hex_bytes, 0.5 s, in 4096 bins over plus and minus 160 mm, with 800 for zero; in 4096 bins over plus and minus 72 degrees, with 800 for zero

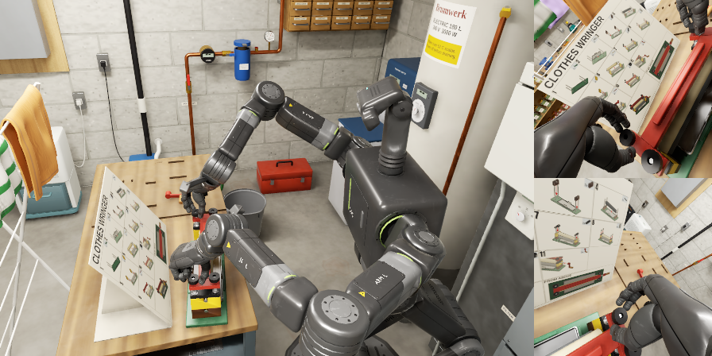R -196 724 938, 0 100 0, -73 0 69, 30, tips 15 24 124, 24 69 126, 6 69 126, -10 41 62, -22 40 56. L -160 724 671, 1 100 0, 94 -1 -33, 30, tips 15 -24 124, 24 -69 126, 7 -69 126, -10 -40 62, -22 -40 56. Base. Camera 881, 2 54 84, 100 -3 0

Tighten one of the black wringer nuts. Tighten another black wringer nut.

7F98098078037FE1F5AFE8008008008008008008008008007FE80181C8037F98288047F580180980B1F9AFC8008008008008008008008008008028058307FC801813800800800
